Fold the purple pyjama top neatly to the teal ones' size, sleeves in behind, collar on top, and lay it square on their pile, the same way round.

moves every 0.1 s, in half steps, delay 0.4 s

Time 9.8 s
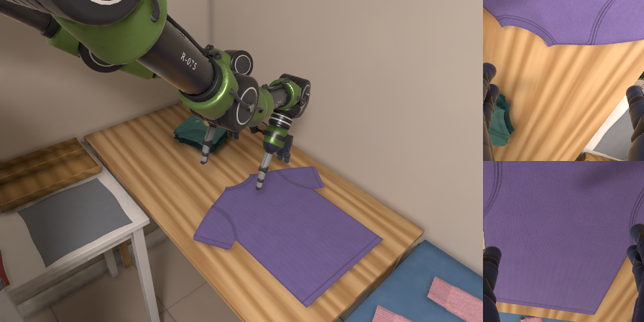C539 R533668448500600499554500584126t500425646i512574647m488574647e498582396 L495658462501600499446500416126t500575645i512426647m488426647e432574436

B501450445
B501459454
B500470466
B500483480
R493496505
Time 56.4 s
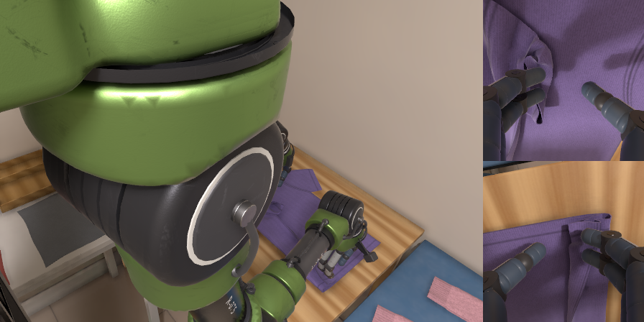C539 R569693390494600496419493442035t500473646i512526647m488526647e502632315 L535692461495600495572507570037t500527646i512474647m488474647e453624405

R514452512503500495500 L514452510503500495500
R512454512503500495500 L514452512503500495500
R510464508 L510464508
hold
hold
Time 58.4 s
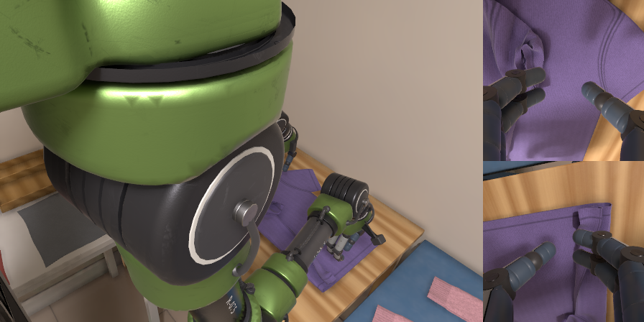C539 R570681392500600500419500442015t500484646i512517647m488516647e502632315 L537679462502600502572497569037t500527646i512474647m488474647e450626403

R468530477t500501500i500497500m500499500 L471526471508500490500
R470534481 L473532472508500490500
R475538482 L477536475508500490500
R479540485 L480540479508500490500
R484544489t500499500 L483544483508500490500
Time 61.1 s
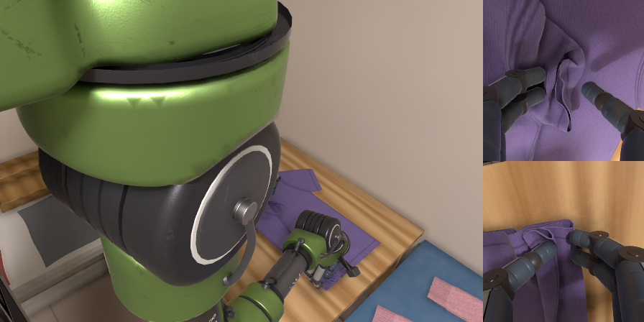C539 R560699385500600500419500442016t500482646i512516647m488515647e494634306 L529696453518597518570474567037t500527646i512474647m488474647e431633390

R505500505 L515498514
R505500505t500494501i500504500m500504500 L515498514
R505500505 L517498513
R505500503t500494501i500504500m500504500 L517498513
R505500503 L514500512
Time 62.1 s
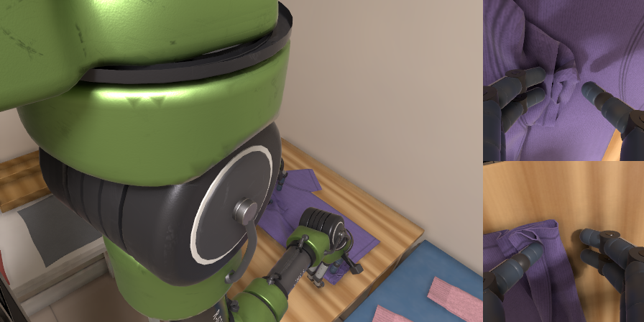C539 R563699387501600500419500442038t500470646i512525647m488525647e496633308 L535696458518597518570474567037t500527646i512474647m488474647e437631394

R505500505 L515498514
R505500505t500495500i500504500m500504500 L515498514
R505500505i500503500 L515498514
R505500503t500495500i500504500m500504500 L514498512
R505500503 L512500510
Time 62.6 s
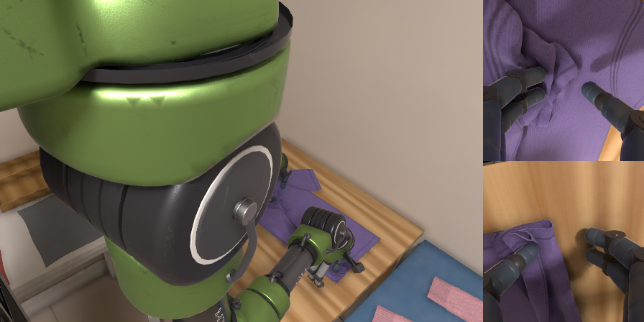C539 R564700388500600500419500442048t500465645i512530647m488530647e497633309 L538696460518597518570474567037t500527646i512474647m488474647e441630396

R505500503t500495500i500504500m500505500 L512498508
R505500503i500503500 L509498507
R505500503t500495500i500504500m500505500 L507498505
R505498503
R505498505m500502500 L502498502
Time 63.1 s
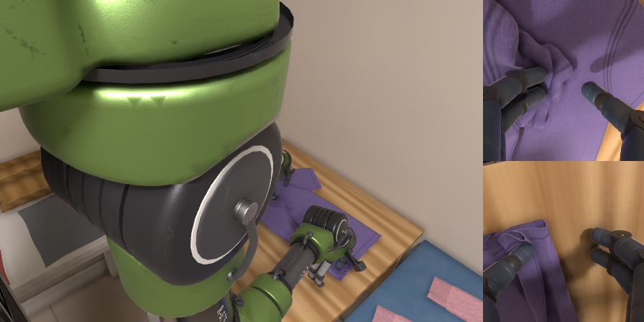C539 R565700389500600500419500442058t500460645i512535647m488535647e498633310 L541696463518597518570474567037t500527646i512474647m488474647e444629398

Rt500499501
Rt500500501i500501500
Rt500501501 L500498500
Rt500502500
Rt500502500
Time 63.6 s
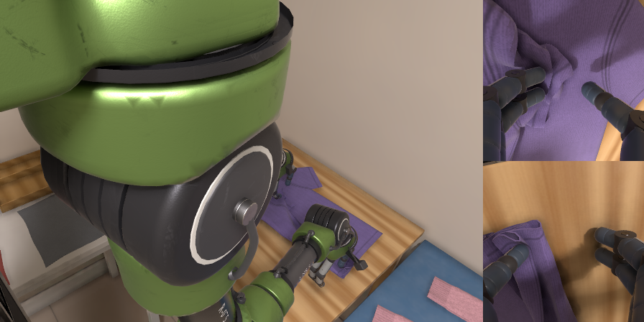C539 R566700390500600500419500442067t500455645i512539647m488540647e498633311 L542696464518597518570474567037t500527646i512474647m488474647e446628399

hold
Rt500502500
hold
R498500498t500502500
R497500496t500502500 L498496498498500500500
R495500497 L498490498494500503500
R495500495 L495484497493500507500
R493500493 L495480497490500510500
R490500492t500502499 L495478497488500512500
R486500488 L498478498488498512500
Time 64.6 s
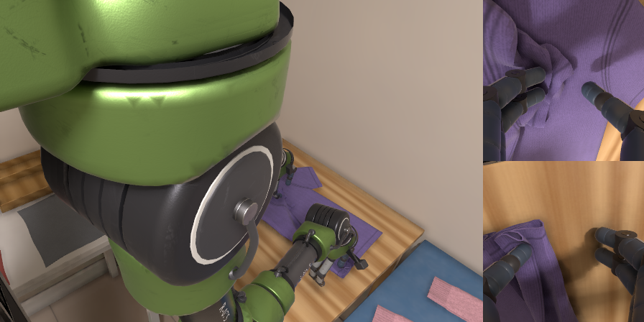C539 R566700390501600500419500442064t500458646i512540647m488540647e499633312 L542696464518597518570474567037t500527646i512474647m488474647e446628399

R483500487 L498476500488498512500
R481500485 L500476502488498512500
R481500485 L503476504486498513500
R481498485 L503478506486500513500
R481500485t500499501 L505478507488500512500
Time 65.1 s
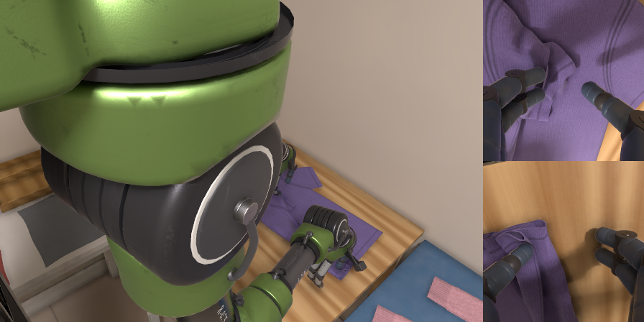C539 R565700389501600500419500442062t500460645i512540647m488540647e498633310 L541693463512599512571483569037t500527646i512474647m488474647e448627401

R481500485 L505478507490500512500
R481498485 L505482505492500510500
R481500483 L500488502
R481500483 L500492500
R481500483
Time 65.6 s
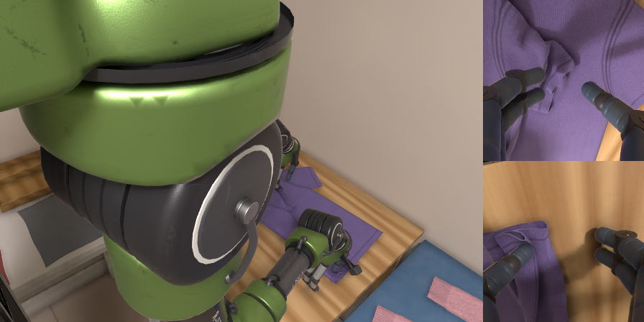C539 R561700386501600500419500442063t500459645i512540647m488540647e495634307 L542689464504600503571495570037t500527646i512474647m488474647e453624405

R481500485
R481500485
R481500485
R481500483
R481500483
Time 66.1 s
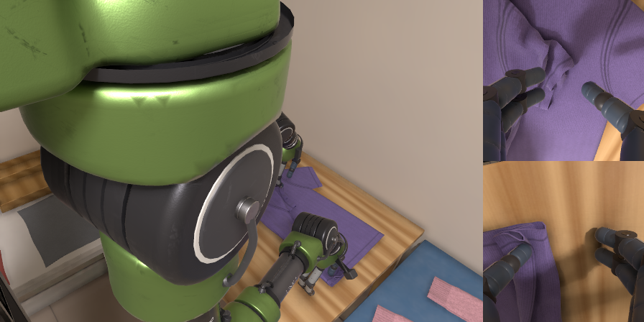C539 R558700383501600500419501441064t500458646i512540647m488540647e492634304 L542687465500600500571500570037t500527646i512474647m488474647e456622407

R483500485
R483500487
R486500488t500502500
R488500490
R490500492
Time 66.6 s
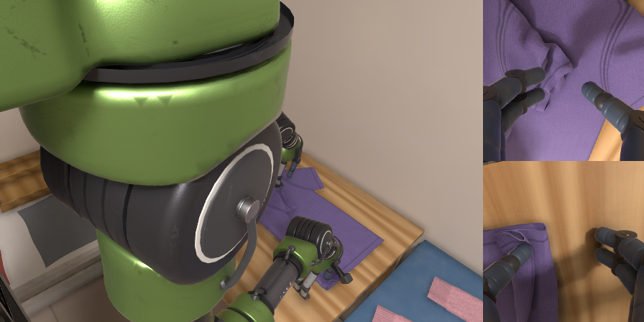C539 R555700380501600500419501442064t500458646i512540647m488540647e490634301 L542687465500600500571500570037t500527646i512474647m488474647e456622407

R493500493
hold
hold
hold
hold
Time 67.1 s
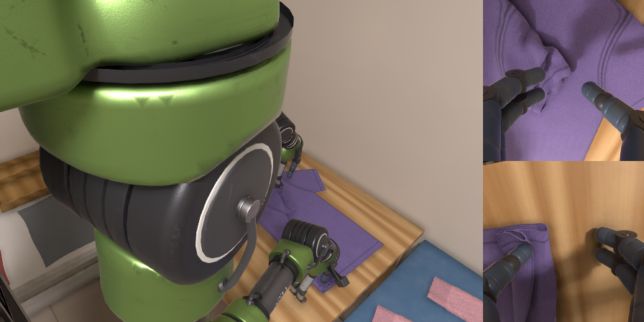C539 R553700379501600500419501441064t500459646i512540647m488540647e488634298 L542687465500600500571500570037t500527646i512474647m488474647e456622407

Rt500501499 L496500499t500495500i500506500m500506500
L493502497
L486508492t500495500
L482512489t500492498i500507498m500506498
L478518488t500499500i500502500m500501500
L478520488i500500499
Rt500500501 L480522489t500502501i500498501
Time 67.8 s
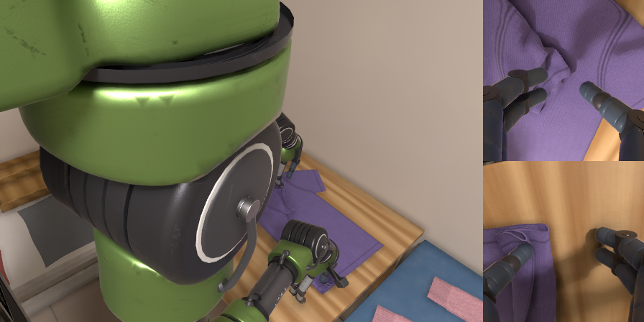C539 R552700378501600500419500442063t500459645i512540647m488540647e488634298 L542687465500600500571500570030t500524646i512477647m488477647e456622407

L482524491i500499500
L486526492500498500500
L489528494
L493530495
L496528499
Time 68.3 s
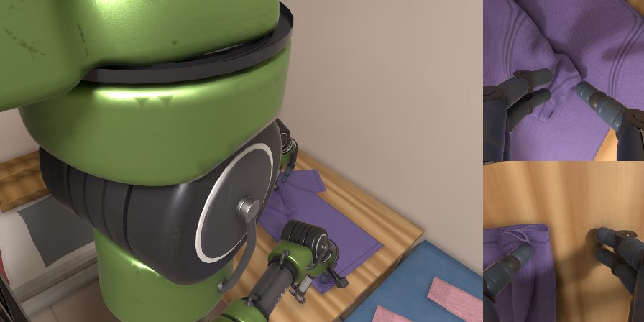C539 R552700378500600500419500442063t500459645i512540647m488540647e488634298 L539691463500600500571500570024t500521645i512481646m488480647e453624405

L498524500
L498518500
hold
hold
hold
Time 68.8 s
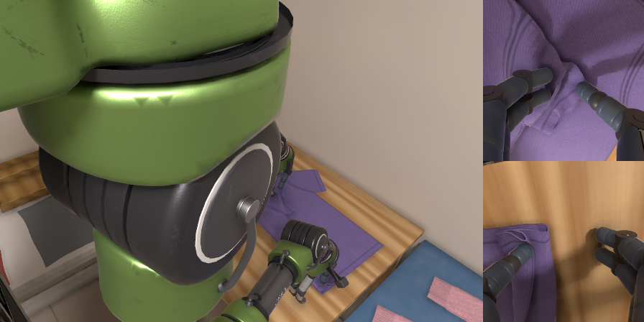C539 R552700378501600500419500442063t500459646i512540647m488540647e488634298 L537696462500600500571500571024t500521646i512480646m488480647e452625404

hold
Lt500495498i500503499m500504499
Lt500484494i500512496m500512496
Lt500475488i500519493m500520492
Lt500476488i500519492m500520492
Lt500481490i500517493m500517493
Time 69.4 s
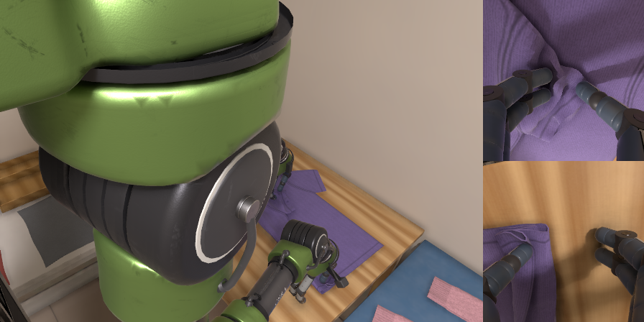C539 R552700378501600500419500442063t500459646i512540647m488540647e488634298 L537699462500600500571500571024t500521646i512480646m488480647e453624405

Rt500499500 Lt500486494i500513495m500513495
Lt500484492i500515494m500515494
Lt500483490i500517492m500517492
Lt500482489
Li500518491m500518491
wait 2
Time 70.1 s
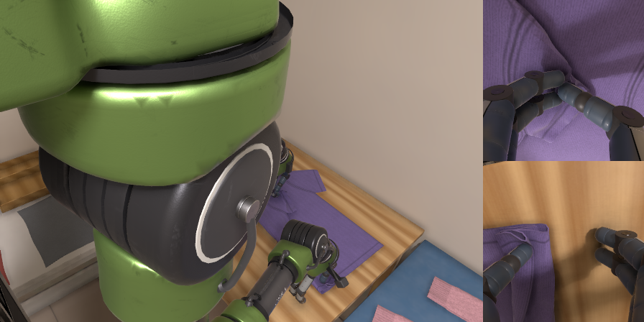C539 R552700378501600500419500442064t500459646i512540647m488540647e488634298 L537699462500600500571500571000t500503640i512493643m488493643e453624405

Lt500482489
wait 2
L498494498
L495490497
L493484495
L491478493
Rt500501500 L490474492
L490472492
L490472492
L493474493
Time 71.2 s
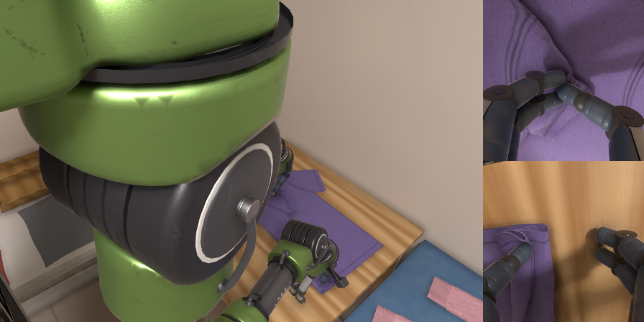C539 R552700378501600500419500442064t500459646i512540647m488540647e488634298 L537697462500600500571500571000t500503639i512493643m488494643e452625404

L493480493498500500500
Rt500499500 L495486495
hold
hold
hold
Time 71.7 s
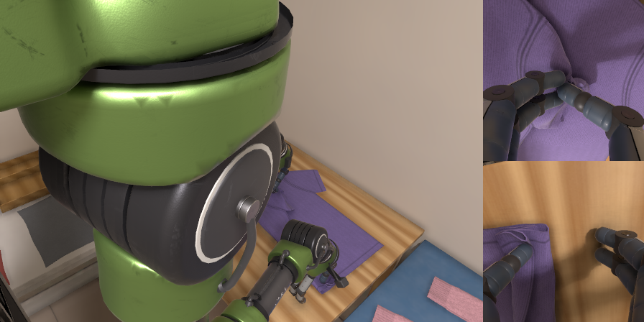C539 R552700378501600500419500442063t500459645i512540647m488540647e488634298 L535692461500600500571500571000t500503639i512493643m488494643e450626403

hold
Rt500501500 L495494497
L493490495
L486480488
L481472483
Rt500499500 L474462476
L465456472
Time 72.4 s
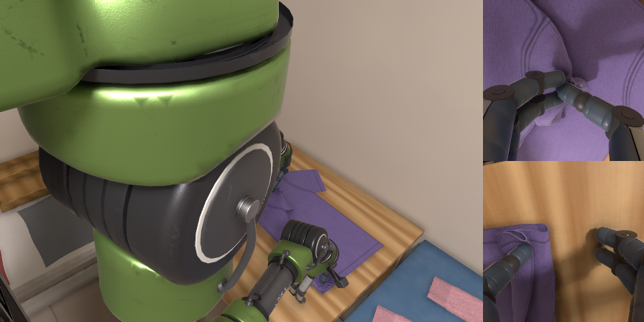C539 R552700378501600500419500442064t500459645i512540647m488540647e488634298 L535691460500600499571500571000t500503639i512493643m488494643e449626402

L460452466
L455452463
L452454460
L448460458
L445466455
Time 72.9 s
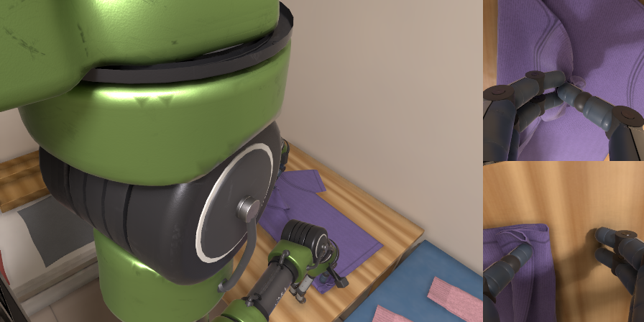C539 R552700378501600500419500442064t500459645i512540647m488540647e488634298 L531686457500600500571500571000t500503639i512493643m488494643e445628400

Rt500500501 L443474453
L441482451
L440488449
L440498449500500502500
L441506451
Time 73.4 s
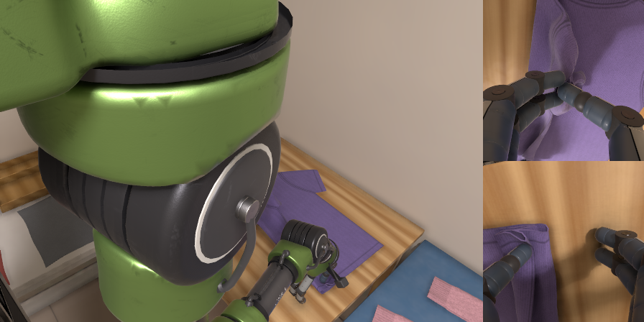C539 R552700378500600500419500442064t500459645i512540647m488540647e488634298 L522678450500600500571500571000t500503639i512493643m488494643e436632394

Rt500500499 L443514451
L443522453
L445526455
L448530456
L453532461500502500500
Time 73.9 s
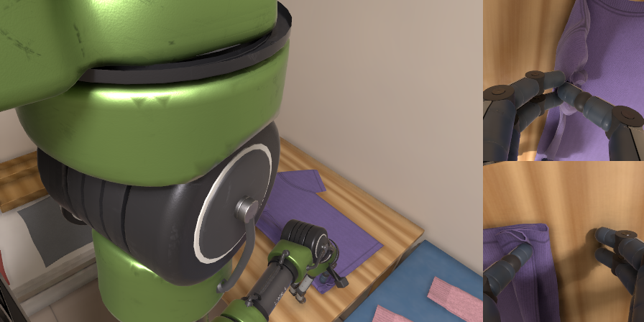C539 R552700378501600500419500442064t500459646i512540647m488540647e488634298 L512676441500600500571500571000t500503639i512493643m488494643e425634387

L460528466
L469522475
L479516483
hold
L500504500
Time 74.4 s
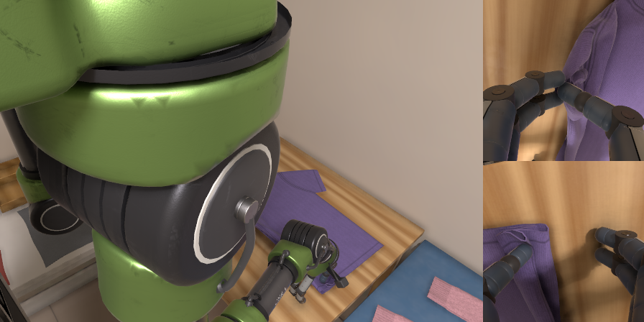C539 R552700378500600500419500442064t500459645i512540647m488540647e488634298 L502681432500600500571500571000t500503639i512493643m488494643e413634380

Rt500500501 L510500508
L519500517
L528500523
L535500528
L540500534
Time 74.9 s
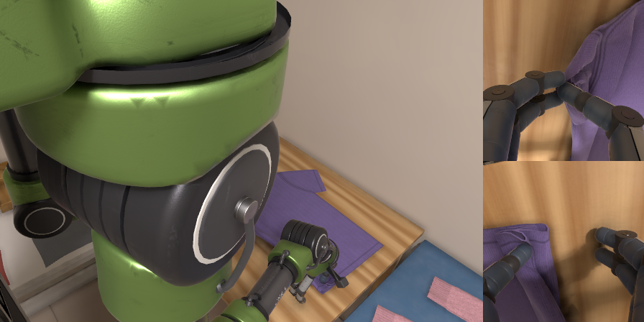C539 R552700378500600500419500442064t500459645i512540647m488540647e488634298 L498684429500600500571500570000t500503639i512493643m488494643e408634378

L543500535
L543502535
L545504535
L543506535
L545508537
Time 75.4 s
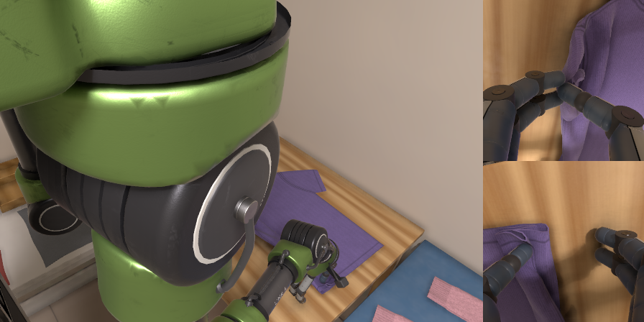C539 R552700378501600500419500442064t500459646i512540647m488540647e488634298 L502685433500600500571500570000t500503639i512493643m488494643e414634381

Rt500500499 L543512537
L543514537
L541518536
L540520534
L540524532
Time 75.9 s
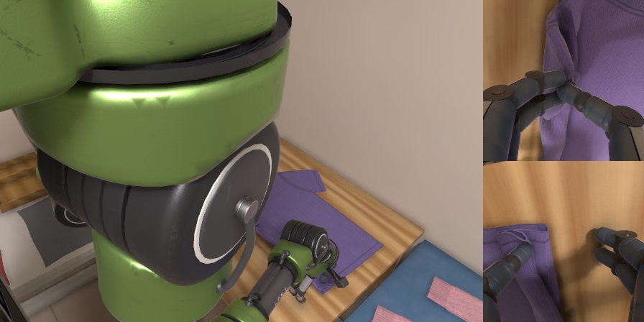C539 R552700378501600500419501442064t500459646i512540647m488540647e488634298 L512686441499600500571501570000t500503639i512493643m488494643e424634386

L538526530
L536530530
Rt500500501 L533532529
L529530525
L524526520
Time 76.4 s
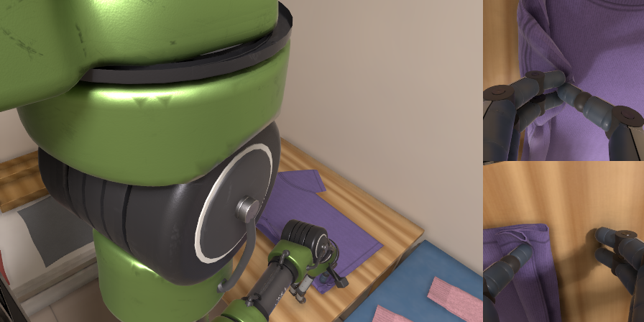C539 R552700378501600500419500442064t500459645i512540647m488540647e488634298 L520689448499600500571501570000t500503639i512493643m488494643e433633392

L517520515
L512514510
hold
hold
hold
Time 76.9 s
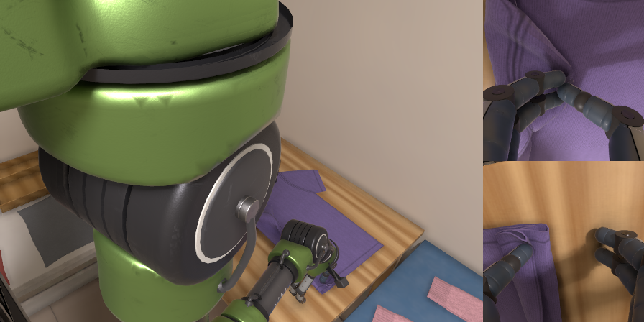C539 R552700378501600500419500442063t500459646i512540647m488540647e488634298 L526695453499600500571501570000t500503639i512493643m488494643e440630396

Rt500499500
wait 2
L500496498504500497500
L500494500505500495500
L500490500508500490500
L498486500514500485500
L498482500517500483500
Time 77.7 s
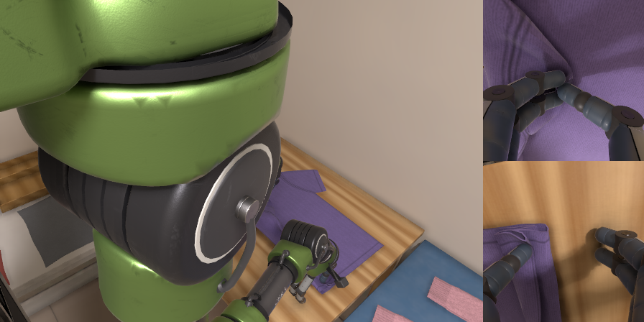C539 R552700378501600500419500442064t500459646i512540647m488540647e488634298 L528697454500600500571500570000t500503639i512493643m488494643e442630398

L498480498519500480500
L498478498521500480500
Rt500500499 L498480498521500478500t500482489
L495480497521500478500
L495480495521500478500
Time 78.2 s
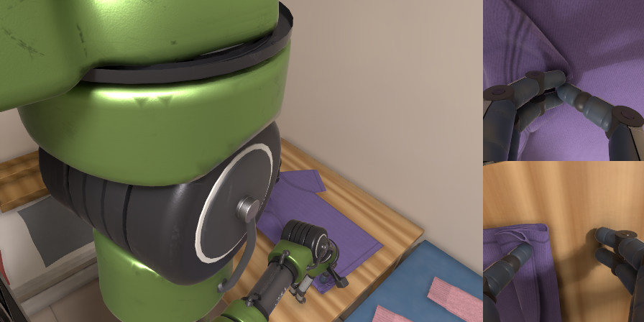C539 R552700378501600500419500442064t500459646i512540647m488540647e488634298 L528696455506600506571492570000t500503639i512493643m488494643e438631395

L493480493521500478500
L491482493521500480500
L491482493521498480500
Rt500500501 L490484492519500480500
L493486493515500483500
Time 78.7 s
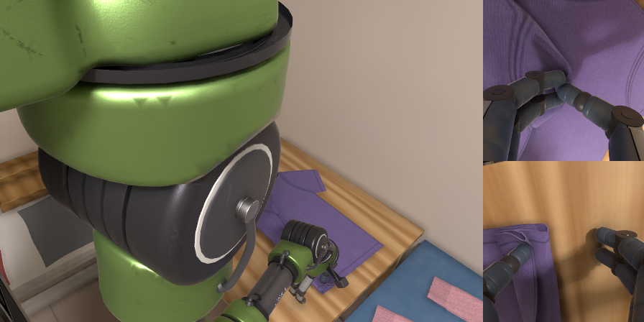C539 R552700378500600500419500442064t500459645i512540647m488540647e488634298 L528692455519596519568473568000t500503639i512493643m488494643e430633390

L495488493510500488500
L497492494507500493500i500518491
hold
L498498498
hold
